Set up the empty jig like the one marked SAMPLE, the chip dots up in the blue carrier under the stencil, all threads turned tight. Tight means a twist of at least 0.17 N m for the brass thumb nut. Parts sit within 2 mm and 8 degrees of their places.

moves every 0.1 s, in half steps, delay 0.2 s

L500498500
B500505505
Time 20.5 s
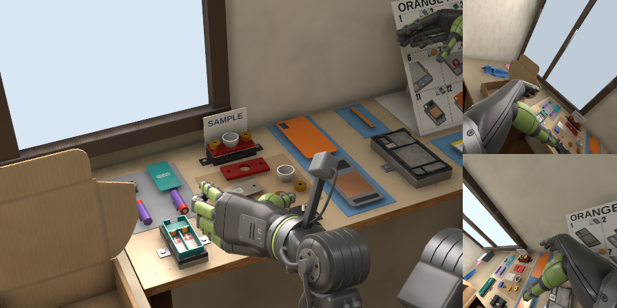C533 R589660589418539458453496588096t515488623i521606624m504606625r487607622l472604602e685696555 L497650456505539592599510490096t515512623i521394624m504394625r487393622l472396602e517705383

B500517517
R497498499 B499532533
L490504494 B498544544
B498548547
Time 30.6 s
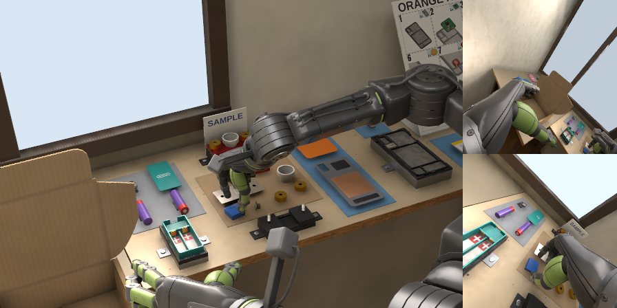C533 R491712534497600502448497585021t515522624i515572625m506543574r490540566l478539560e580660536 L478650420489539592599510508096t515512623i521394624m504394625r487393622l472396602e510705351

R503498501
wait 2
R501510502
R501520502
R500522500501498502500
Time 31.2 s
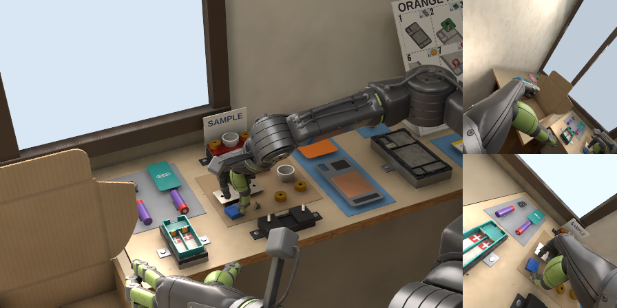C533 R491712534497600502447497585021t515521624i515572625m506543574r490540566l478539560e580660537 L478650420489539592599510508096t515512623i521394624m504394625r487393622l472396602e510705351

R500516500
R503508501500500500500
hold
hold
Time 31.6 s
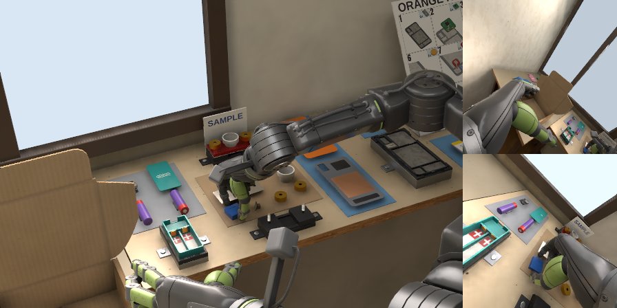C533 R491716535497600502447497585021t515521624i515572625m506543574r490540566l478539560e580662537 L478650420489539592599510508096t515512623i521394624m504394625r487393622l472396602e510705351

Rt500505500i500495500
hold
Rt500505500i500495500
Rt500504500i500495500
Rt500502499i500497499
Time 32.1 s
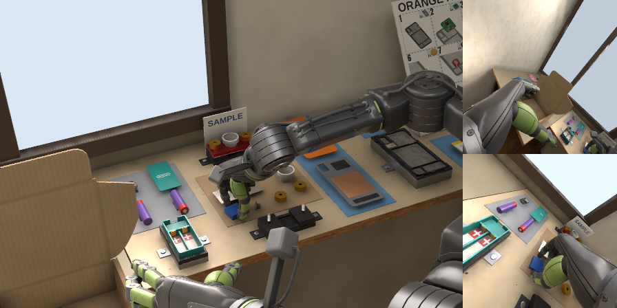C533 R491716535497600502447497585016t515525624i515569625m506543574r490540566l478539560e580662537 L478650420489539592599510508096t515512623i521394624m504394625r487393622l472396602e510705351

Rt501506498i501493498m500500499r500500498l501500499
Rt501511497i501490497m500500497r500500497l501500497
Ri501490497r500500497
Rt501511498m500500497r500500497l501500497
Ri501490498m500500497r500500497
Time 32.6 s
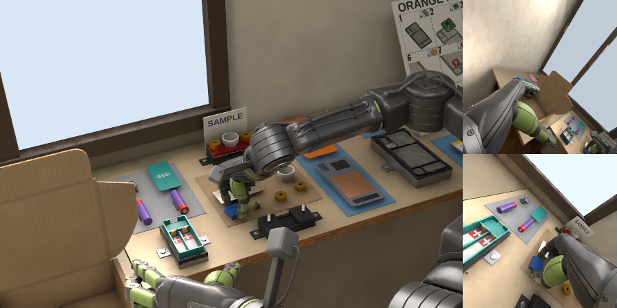C533 R491716535497600502447497585014t515526624i516567625m506543573r490540564l479539558e580662537 L478650420489539592599510508096t515512623i521394624m504394625r487393622l472396602e510705351

Rm500500497r500500497l501500498
Rm500500497r500500497l500500498
hold
R503496501m500500497r500501497l500500498
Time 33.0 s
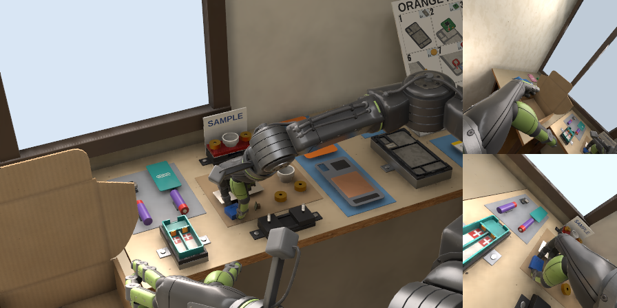C533 R491716535497600502447497585013t515527624i515567625m506543569r490540561l479539555e580662537 L478650420489539592599510508096t515512623i521394624m504394625r487393622l472396602e510705351

R504486501
R508472497m500500497l500501498
R517454494500504500500e510468505
R530444490500506500500t500510497m500501498r499501499l500501499
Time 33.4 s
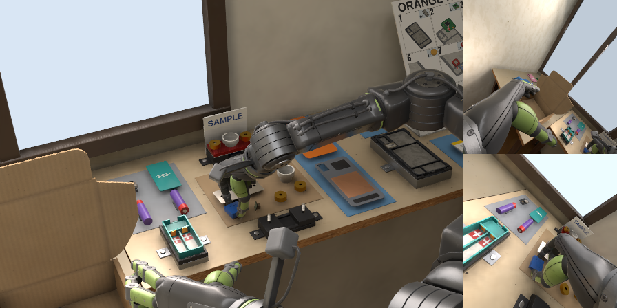C533 R491715534497600502447497585013t515527624i515567625m506543565r490541558l479539553e580662537 L478650420489539592599510508096t515512623i521394624m504394625r487393622l472396602e510705351

R549456483500510500500
R564476476498514501500
R571488473498516501500m500501500r500502499l500501499
R571498473500514500500
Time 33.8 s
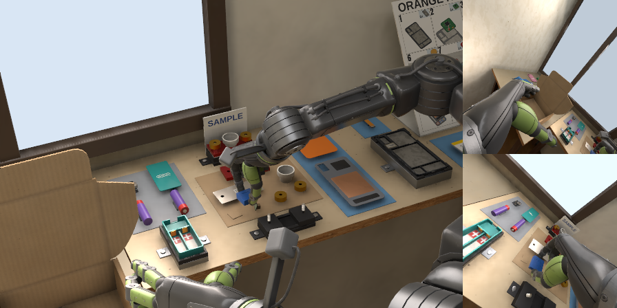C533 R501705531497600502453497588014t515527624i515567625m506544563r490542557l478540551e585655540 L478650420489539592599510508096t515512623i521394624m504394625r487393622l472396602e510705351

R560516477500512500500e520500514
R545528482497508499500
R530530488499506498500
R519522493
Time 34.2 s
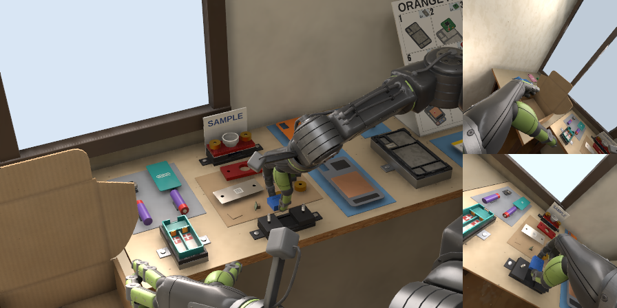C533 R513708526497600501461497592014t515527624i515567625m506545563r490543556l478541551e590656544 L478650420489539592599510508096t515512623i521394624m504394625r487393622l472396602e510705352

R509510497
hold
hold
R501500502
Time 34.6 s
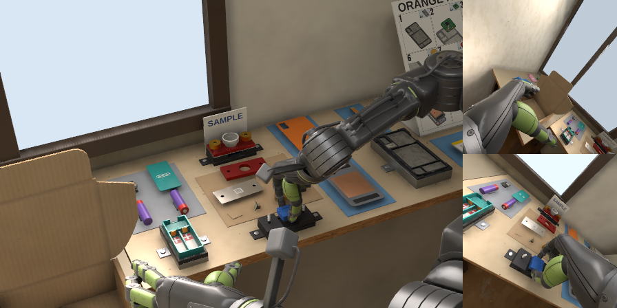C533 R516711525497600502462497593014t515527624i515567625m506545563r490543556l478541551e590657544 L478650420489539592599510508096t515512623i521394624m504394625r487393622l472396602e510705352

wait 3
R501500502497500503500
R499502504
R499508504
R501514502498500501500
R501516502
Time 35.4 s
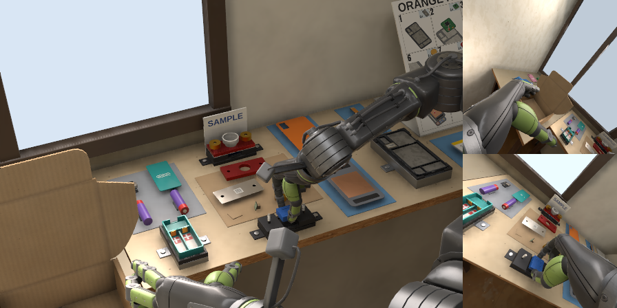C533 R515712525496600500462498593014t515527624i515567625m506545563r490543556l478541551e591658545 L478650420489539592599510508096t515512623i521394624m504394625r487393622l472396602e510705352

R503516501
R504510499
R505504496
R503502497
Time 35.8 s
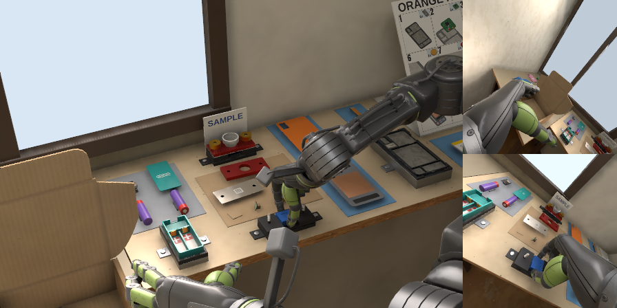C533 R515715525496600500463499593014t515527624i515567625m506545563r490543556l478541551e591660545 L478650420489539592599510508096t515512623i521394624m504394625r487393622l472396602e510705352

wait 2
R503502497
hold
R503502497
hold
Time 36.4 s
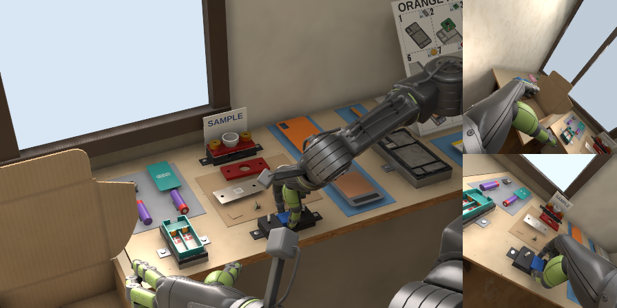C533 R515715525496600500463498593014t514527624i515568625m506545563r490543556l478541551e591660545 L478650420489539592599510508096t515512623i521394624m504394625r487393622l472396602e510705352

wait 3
R502502499
Rt501506499i502491498
R500500500t500502500i500497500
Rt500499500i500501500
Rt500497500i500504500
R503500501t500496500i500505500
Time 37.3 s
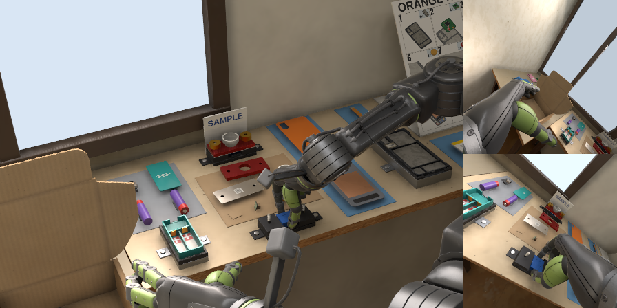C533 R515715525496600500463499593016t514526624i515569626m506545563r490543556l478541551e591660545 L478650420489539592599510508096t515512623i521394624m504394625r487393622l472396602e510705352

hold
Ri500502500
Rm500500501r500499501l500500501
R501496502t501504501i500493500m500498511r500497510l501498509
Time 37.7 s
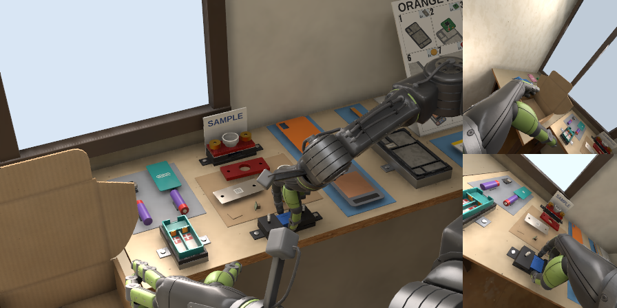C533 R515715525496600500463499593022t514523624i515574626m506545563r490543556l478541551e591660545 L478650420489539592599510508096t515512623i521394624m504394625r487393622l472396602e510705352

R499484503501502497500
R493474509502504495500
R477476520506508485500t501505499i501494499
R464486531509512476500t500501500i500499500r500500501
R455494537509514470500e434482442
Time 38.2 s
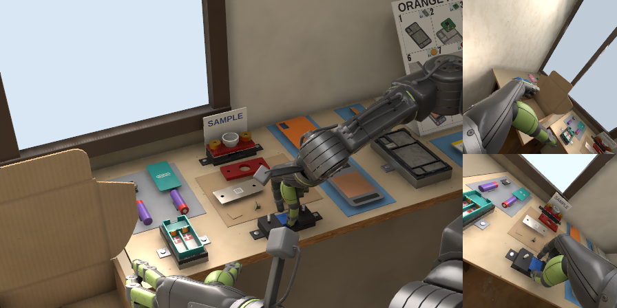C533 R515712526498600501464499593014t515526625i515567626m506543573r490540565l479539559e590659544 L478650420489539592599510508096t515512623i521394624m504394625r487393622l472396602e510705352

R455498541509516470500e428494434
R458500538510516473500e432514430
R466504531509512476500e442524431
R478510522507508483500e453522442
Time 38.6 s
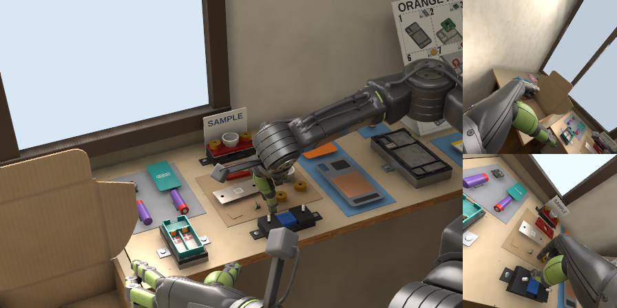C533 R505711534521598506474500597012t515527625i515566626m506543574r490540566l479539560e573657530 L478650420489539592599510508096t515512623i521394624m504394625r487393622l472396602e511705352

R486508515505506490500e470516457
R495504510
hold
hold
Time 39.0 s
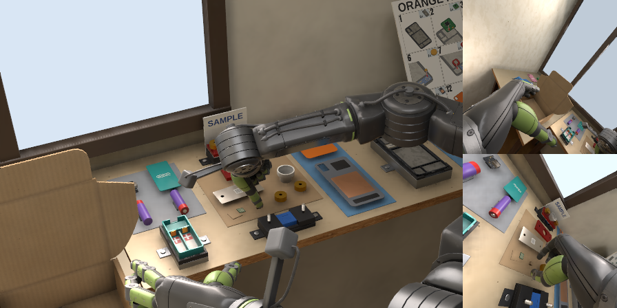C533 R501712538533594508480499598012t515527625i515566626m506543574r490540566l479539560e567660521 L478650420489539591599510508096t515512623i521394624m504394625r487393622l472396602e510705351

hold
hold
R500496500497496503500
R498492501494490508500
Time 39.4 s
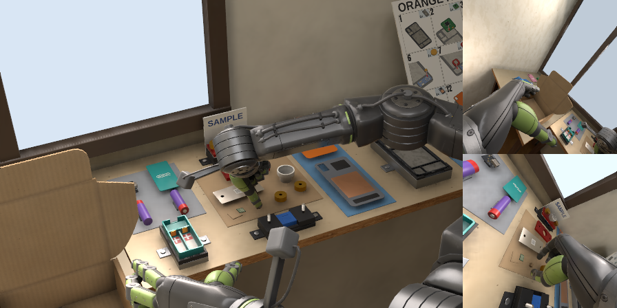C533 R501713539533594508480498598012t515527625i515566626m506543574r490540566l479539560e567661521 L478650420489539592599510508096t515512623i521394624m504394625r487393622l472396602e510705351

R498486501494484515500
R496484499491478518500
R496482499490476520500
R496482499488476521500
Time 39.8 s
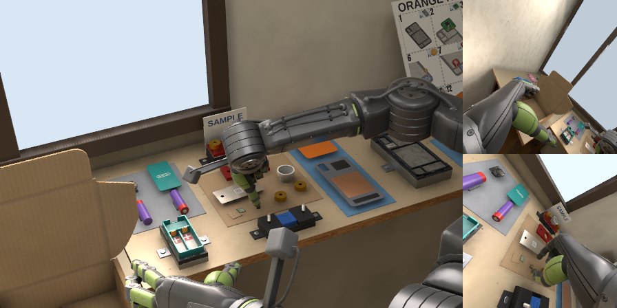C533 R499711538523597507469500595012t515527625i515566626m506543574r490540566l479539560e572659528 L478650420489539592599510508096t515512623i521394624m504394625r487393622l472396602e510705351

R496482499488476521500
R496482499489478518500
R496486499491480518500
R497488499493484515500
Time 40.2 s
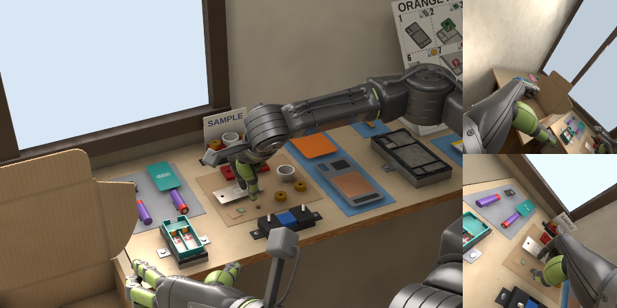C533 R497707538508600502453501588012t515527625i515566626m506543574r490540566l479539560e580658537 L478650420489539592599510508096t515512623i521394624m504394625r487393622l472396602e510705351

R500492500495488510500
R500494500496492506500
R500496500
hold
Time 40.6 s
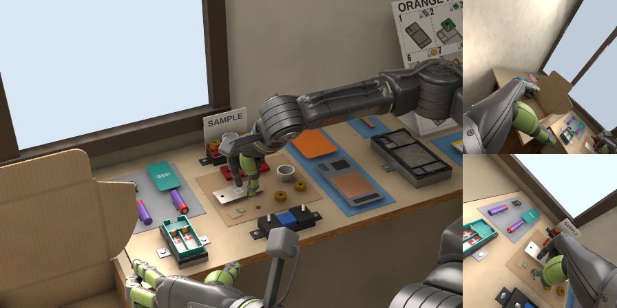C533 R496705538499600499445500583012t515527625i515566626m506543574r490540566l479539560e584659540 L478650420489539592599510508096t515512623i521394624m504394625r487393622l472396602e510705351

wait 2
Rt500499500i500502500
Rt499491501i499512501
Rt500480502i499521502
Rt500469499i499529499
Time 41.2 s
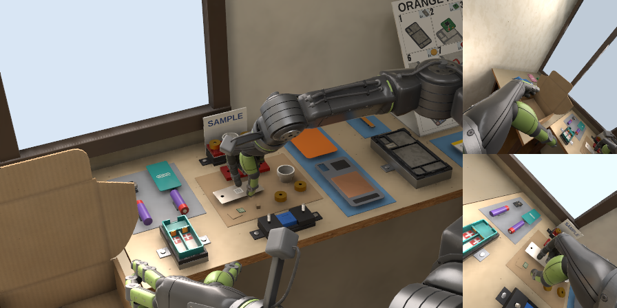C533 R496705538499600498444501583013t515527625i515567626m506543574r490540566l479539560e585659541 L478650420489539592599510508096t515512623i521394624m504394625r487393622l472396602e510705351

Rt501470497i501523497
Ri501517496
Rt500491498
hold
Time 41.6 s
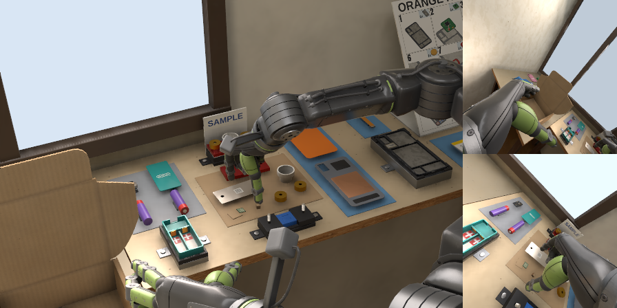C533 R496705538499600498444501583063t515493624i515599625m506543574r490540566l479539560e585659541 L478650420489539592599510508096t515512623i521394624m504394625r487393622l472396602e510705351

hold
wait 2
R501498502501492502500t500504501i500492502
R501498502501482502500t500511501i500482498
R501498502499472503500t500514501i500484497
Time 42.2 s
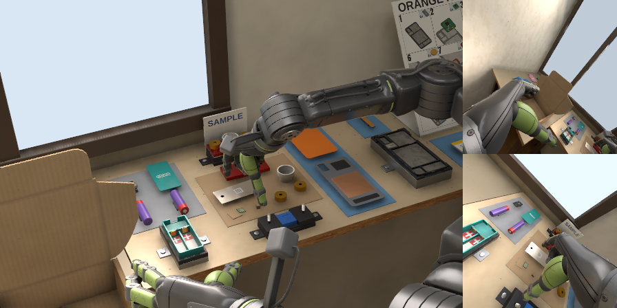C533 R496705538499600498444501583071t515488623i515605624m506543574r490540566l479539560e585659541 L478650420489539592599510508096t515512623i521394624m504394625r487393622l472396602e510705351

R500498500499466504500t500512498i500487489
R500500500501462504500t500510493i501488485e527500518
R500498500501462504500t500512485i501490488
R501496502499462503500t500510485i501491494
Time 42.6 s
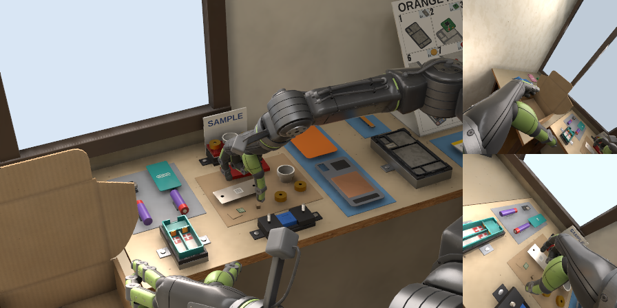C533 R495705538497600498427499569044t515504623i515583617m506543574r490540566l479539560e590660545 L478650420489539592599510508096t515512623i521394624m504394625r487393622l472396602e510705351

R500500500499462503500t501511489i501491498
R501498502499462504500t501511495i501495499
R500500500501462504500t501510499i500495500
R500498500501462504500t500499500i500499500
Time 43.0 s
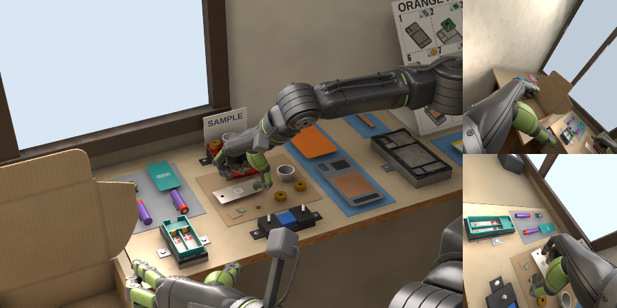C533 R495705538495600498411496545023t516519607i517570608m506543574r490540566l479539560e595662548 L478650420489539592599510508096t515512623i521394624m504394625r487393622l472396602e510705351

R500498500499462503500t500499499i501497499m500500498r500500498l500500498
R501500502499462503500t500499500i500498500m500500501r500500499l500499500
R500500500501460504500t500503500m500500501r500500501l500500501
R500500500501460504500t501504500r500500501l500500501
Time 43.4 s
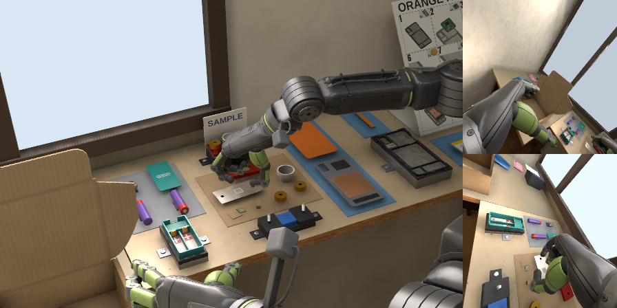C533 R495705538493600497402494519017t517522606i518567607m506543573r490540565l479539559e597665549 L478650420489539592599510508096t515512623i521394624m504394625r487393622l472396602e510705351

R500502500501462504500
R500512500499462504500t500502499i500497499m500500499r500500499
R500522500499460503500t500502500i500499500m500501500r500501500
R499528503501460502500t500501500i500498500r500500499
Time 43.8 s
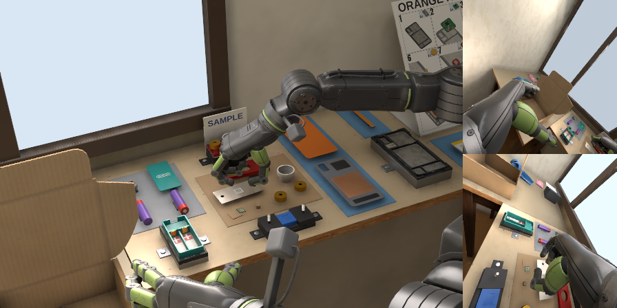C533 R494705538491600496401491494013t517526606i517566608m506543574r490540566l478539560e597668549 L478650420489539592599510508096t515512623i521394624m504394625r487393622l472396602e510705351

R498528501501462504500i500501501m500500501r500500501
R500530500501462504500i500501500
R501530502501462504500
R500526500501466504500
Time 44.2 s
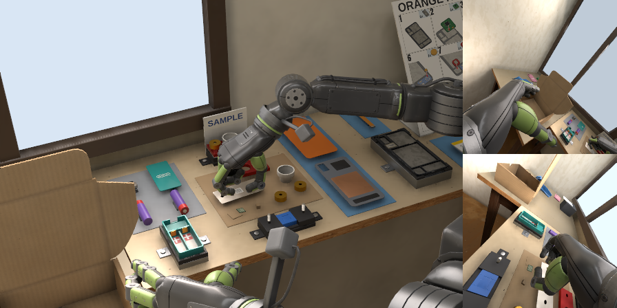C533 R493712538490599493408488463011t517528606i518565608m506544574r490540566l478539560e593676546 L478650420489539591599510508096t515512623i521394624m504394625r487393622l472396602e510705351

R500522500501470502500
R501516502501478502500
R501508502501486502500
hold
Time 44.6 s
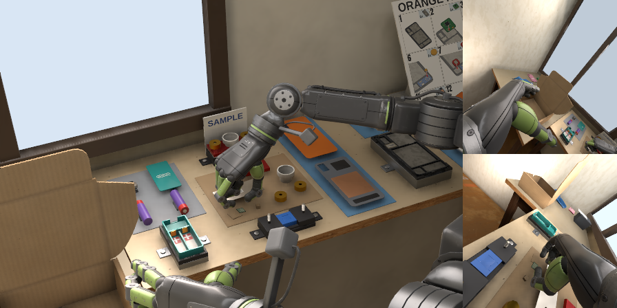C533 R493717538490599491420487442012t517528606i518565608m506543575r490540566l478539560e587678541 L478650420489539591599510508096t515512623i521394624m504394625r487393622l472396602e510705351

hold
hold
hold
hold
R503504501501502497500
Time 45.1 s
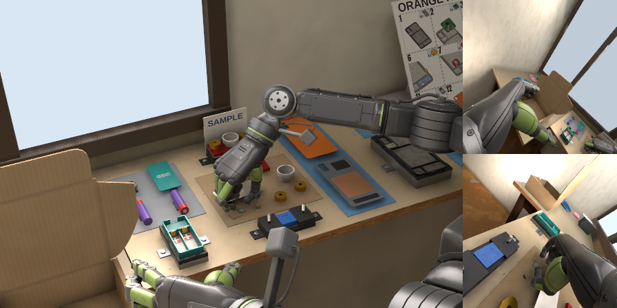C533 R493718538490599491422487439012t517528606i518565608m506543575r490540566l478539560e587679541 L478650420489539591599510508096t515512623i521394624m504394625r487393622l472396602e510705351

R504510501502502495500
R504512501503502497500
R503512501
R503508501
hold
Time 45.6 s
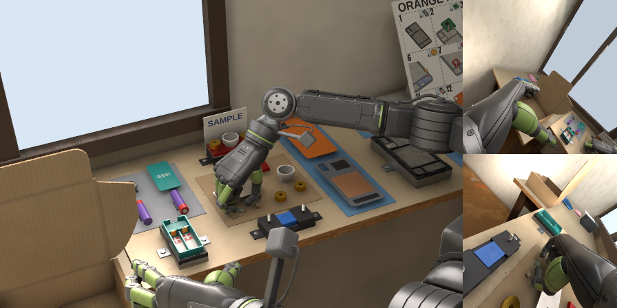C533 R493721538492599493421489440012t517528606i518565608m506543575r490540566l478539560e587679541 L478650420489539592599510508096t515512623i521394624m504394625r487393622l472396602e510705351

Rt500505500i500495500
hold
hold
Ri500495500
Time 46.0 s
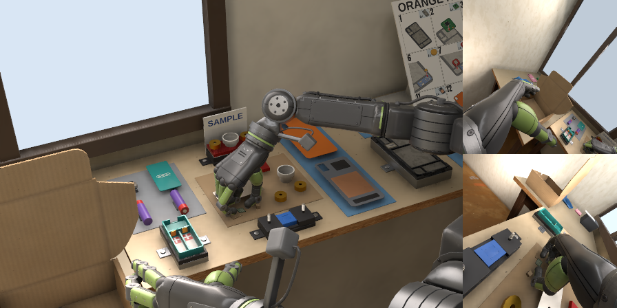C533 R493721538492599493421489440008t517530606i518563607m507543575r490540566l478539560e587679541 L478650420489539592599510508096t515512623i521394624m504394625r487393622l472396602e510705351

Rt500501501
Rt500502501i500496501
Rt500503500i500496500
Rt500503500i500495500
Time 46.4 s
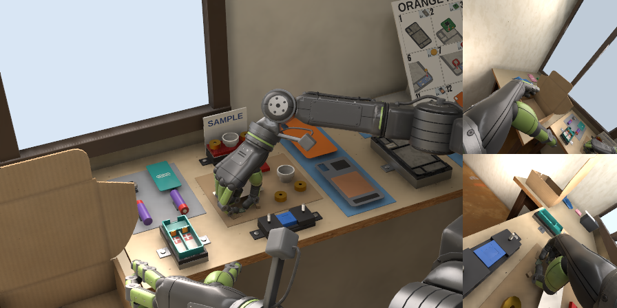C533 R493721538492599493421489440002t517533606i518559607m507543574r490540566l478539560e586679541 L478650420489539592599510508096t515512623i521394624m504394625r487393622l472396602e510705351

Rt500503500i500497500
Ri500501500
Rt500502500
Rt500502500
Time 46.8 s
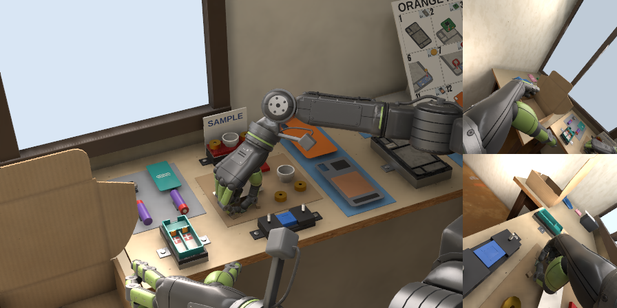C533 R493721538492599493421489440000t517537606i519555607m507543574r490540566l478539560e586679541 L478650420489539592599510508096t515512623i521394624m504394625r487393622l472396602e510705351

Rt500503501
Rt500503501
Rt500503501
Rt500500499i500499500m500500499r500500499
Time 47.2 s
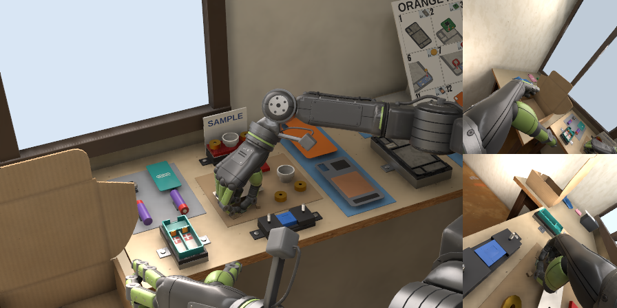C533 R493721538492599493421489440000t517540606i519557607m507543575r490540566l478539560e587679541 L478650420489539592599510508096t515512623i521394624m504394625r487393622l472396602e510705352

Rt501502498i501496499m500500497r500500497l501500498
Rl501500497
Ri500497499m500500497r500500497
Rt500500501i500499500m500500497r500500497l500500497
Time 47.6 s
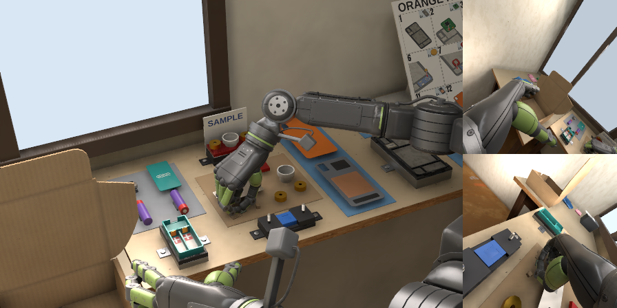C533 R493721538492599493421489440000t518542605i519555607m507543572r490540564l479539558e587679541 L478650420489539592599510508096t515512623i521394624m504394625r487393622l472396602e510705351

Rt499500500m500500497r500500497
R503498501t499500500m500500497r500501498l500501498
R502492499t500501500i500499500
R500482500t501500500e501484502
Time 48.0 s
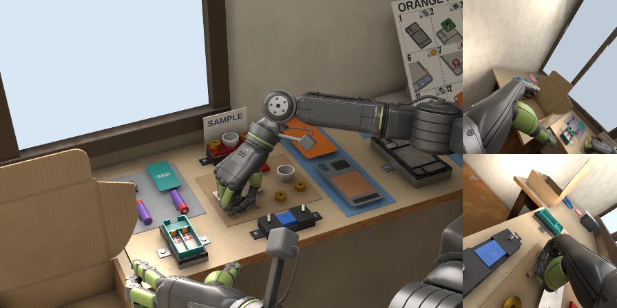C533 R493721538492599493421489440000t517542605i519555607m507544568r490540561l479540555e587679541 L478650420489539592599510508096t515512623i521394624m504394625r487393622l472396602e510705351

R498472501499502503500t500493507i498506508m500500502r500500501l500500501
R496470499497502503500t499477516i496523516m500499503r500500502l500499503
R495472498497502503500t498464517i496533516m500498504l500499504
R493470498498502505500t499471510i498525508m500500505r500500502l500499504
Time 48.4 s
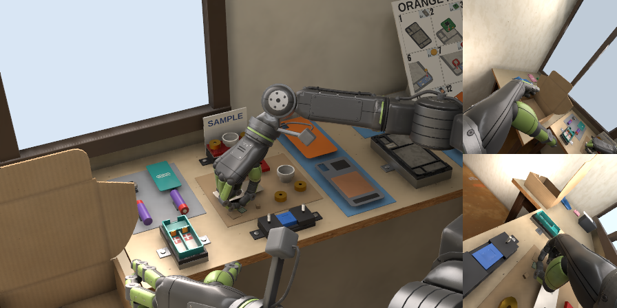C533 R493718538491599493421488440000t518538610i518558613m507543569r490541561l479540555e587677541 L478650420489539592599510508096t515512623i521394624m504394625r487393622l472396602e510705351

R493468498498504505500t499482503i500515502r500500502l500500502
R493470498496504506500t499492500r500500502
R490476497496504508500t499496500r500500502
R485482499494506508500i500501500
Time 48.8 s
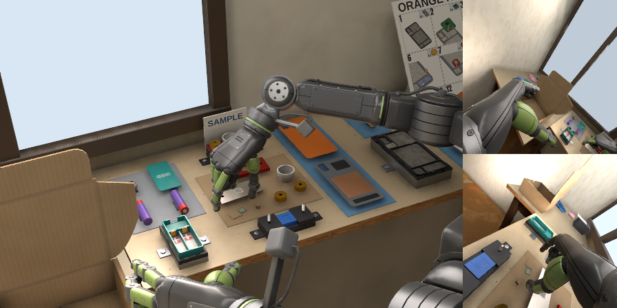C533 R490711538487599490420484443049t516503624i515591625m507543574r490541564l478539559e586675541 L478650420489539592599510508096t515512623i521394624m504394625r487393622l472396602e510705352

R480490496491508511500r500499501
R479496495490508514500
R484498495493506511500
R489496498496504508500
